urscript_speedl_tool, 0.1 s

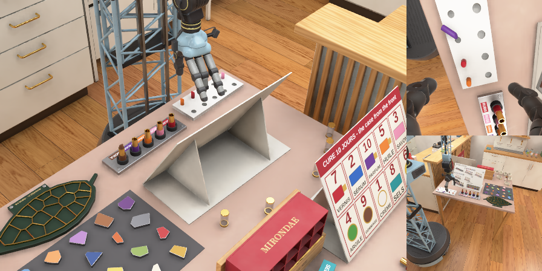R -17 1028 1378, 1 100 -9, 53 -8 -84, 118, tips 0 -74 176, 30 125 157, 0 67 178, -30 124 157. Base. Camera 1982, 1 68 74, 100 -2 0

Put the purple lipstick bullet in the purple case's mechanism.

speedl(in_tool([0.042, -0.034, 0.011, 0.04, -0.19, 1.39]), a=5)
rq_move(84)
set_thumb([0.000, 0.018, 0.000])
set_index([0.000, 0.000, 0.000])
set_middle([0.000, -0.033, 0.000])
set_ring([0.000, 0.000, 0.000])
set_base([0.000, 0.000, 0.00])
